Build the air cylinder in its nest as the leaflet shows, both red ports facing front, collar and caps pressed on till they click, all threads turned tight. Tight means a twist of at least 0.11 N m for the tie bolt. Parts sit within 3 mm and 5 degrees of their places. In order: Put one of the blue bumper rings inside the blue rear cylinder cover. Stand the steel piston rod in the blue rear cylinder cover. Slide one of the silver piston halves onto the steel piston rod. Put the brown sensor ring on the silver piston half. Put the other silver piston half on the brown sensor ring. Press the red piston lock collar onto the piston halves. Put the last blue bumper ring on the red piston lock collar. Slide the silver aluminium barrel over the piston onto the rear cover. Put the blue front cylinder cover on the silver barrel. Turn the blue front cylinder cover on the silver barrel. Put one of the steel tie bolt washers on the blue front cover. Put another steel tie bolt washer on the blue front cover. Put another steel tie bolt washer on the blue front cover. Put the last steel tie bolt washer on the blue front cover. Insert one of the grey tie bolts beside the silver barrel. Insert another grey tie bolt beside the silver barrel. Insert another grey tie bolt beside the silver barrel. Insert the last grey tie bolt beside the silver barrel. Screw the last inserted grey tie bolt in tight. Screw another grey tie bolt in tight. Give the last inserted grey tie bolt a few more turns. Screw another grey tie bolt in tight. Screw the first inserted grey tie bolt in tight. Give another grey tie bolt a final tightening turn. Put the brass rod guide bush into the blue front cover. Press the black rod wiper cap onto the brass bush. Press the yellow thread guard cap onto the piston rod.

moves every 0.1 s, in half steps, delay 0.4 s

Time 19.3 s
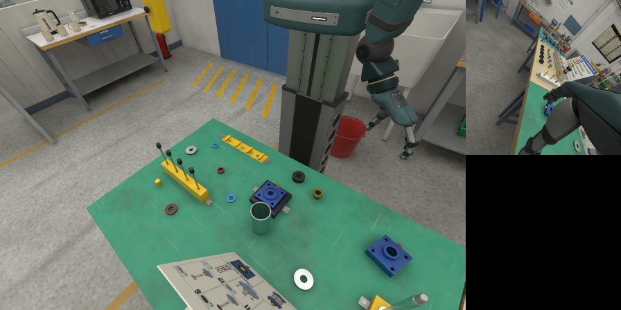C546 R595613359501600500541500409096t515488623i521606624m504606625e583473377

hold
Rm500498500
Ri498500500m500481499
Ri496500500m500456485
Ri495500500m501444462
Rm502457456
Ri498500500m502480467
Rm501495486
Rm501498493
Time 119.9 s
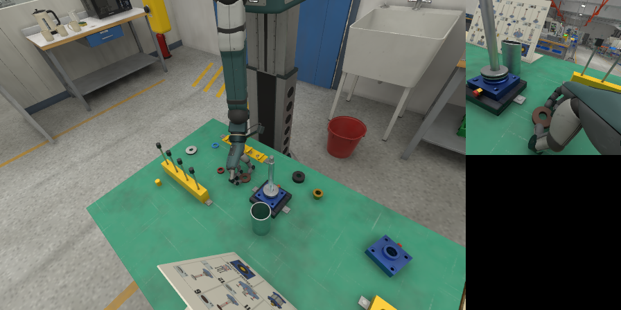C546 R497664371536588468433500426023t516520607i517573607m506544567e499533428

R518396480500496500500
R522394476500494500500t501503499i501496499
R526394470500494500500t501504499
R530396466500494500500m500500499
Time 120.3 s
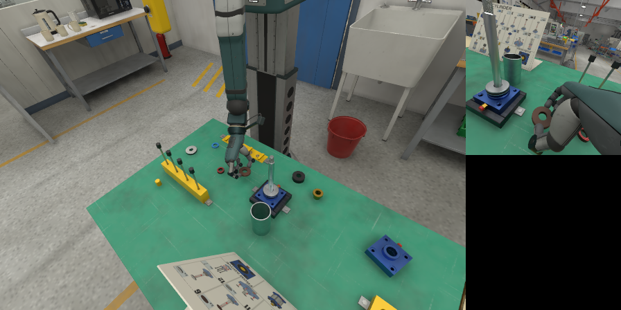C546 R498651370536588468433500426023t516520607i517573607m506544567e498523427

R534398460500492500500t500505499i500496499m500501498
R539404454502492500500t500504499
R547418447502490500500t500503499i500497500
R553436439500490500500t500502499i500498500m500500501
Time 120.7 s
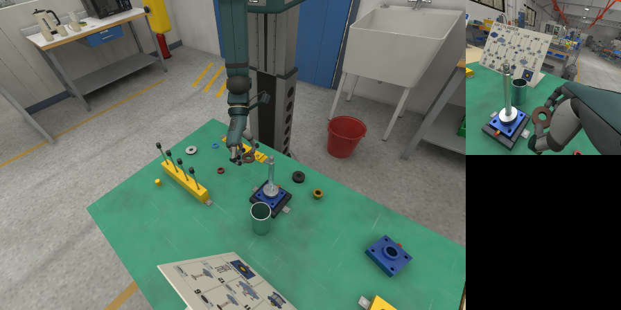C546 R502629365537588469436499423023t517520607i517572607m506544567e501501427

R549470445500490500500m500499502
R534504458
R518514478500496500500
R508508494m500500501
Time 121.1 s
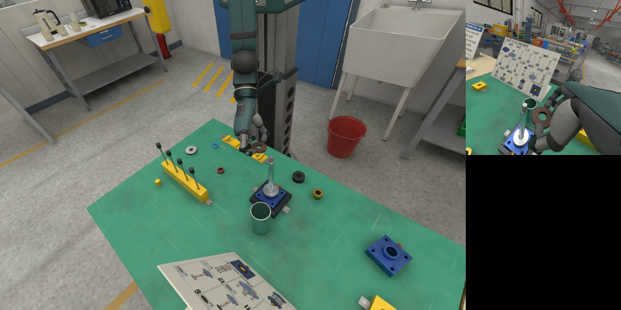C546 R511609354539588472441500419023t517520607i517572608m506545565e507486430

hold
hold
R498512500
R498522502498502498500
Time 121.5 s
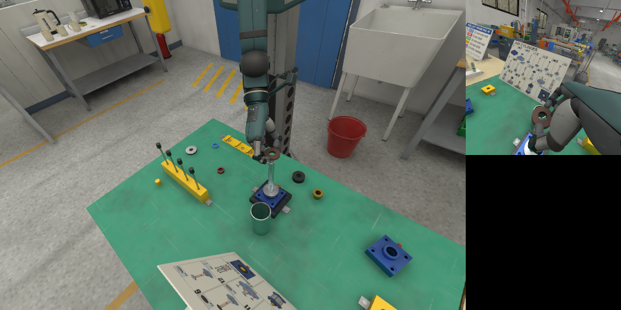C546 R518609347540588474445500416023t517521607i517573608m506544567e511487429

R498526502
R498524500500500500500
R498526500
R498526500
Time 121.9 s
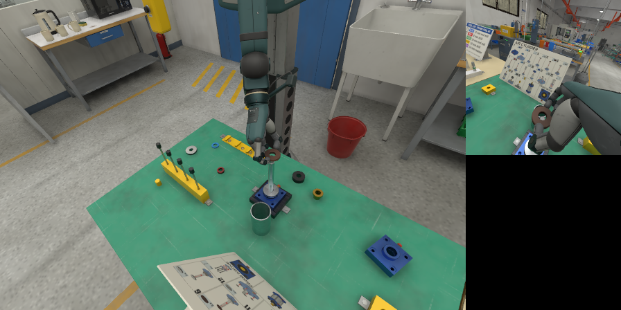C546 R518611347540588474445500417023t517521607i517573608m506544568e511488429

R498528502
R498532502
R498548500
R500566498
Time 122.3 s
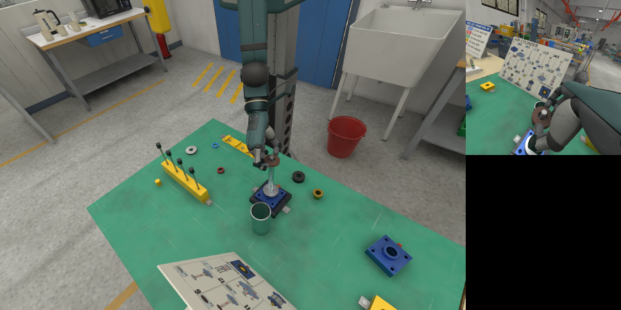C546 R518616347540588473445500417023t517521607i517573608m506544568e511493428

R500578500
R498580502
R498578502t500503499i500496499
R498572500m500500499
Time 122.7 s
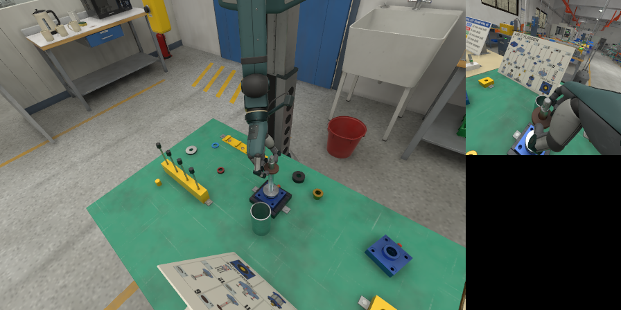C546 R517626347540588473444500417023t517521607i517573608m506544568e511500426

R500552500t501504499m500500498
R500532502i501495498m500500497
R498514502i501496499
Rt500502499i500497499
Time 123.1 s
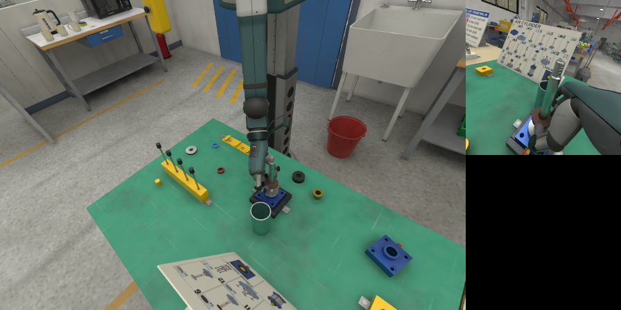C546 R518643347540588474445500417023t517521607i517573608m506544568e511517425

Ri500498499m500500501
Rm500500502
hold
Rt500501500i500499500m500500501
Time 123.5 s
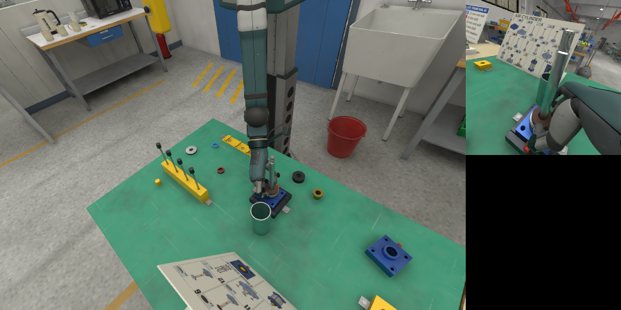C546 R518649347540588473445500417023t517520607i517572608m506544565e511525426

R498500500t500499500i500500501m500500498
Rt499497500i500502500m500500498
Rt499495501i500504500
Rt499493503i499507502m500500503
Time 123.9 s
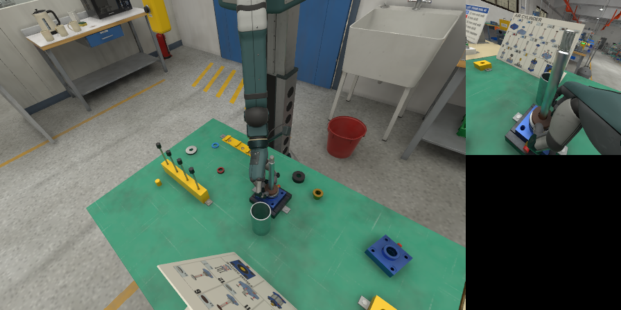C546 R518649347540588473445500417023t517521606i517573607m506544566e511525426

Rt499495503m500500506
Rm500499507
Rm500500506
hold
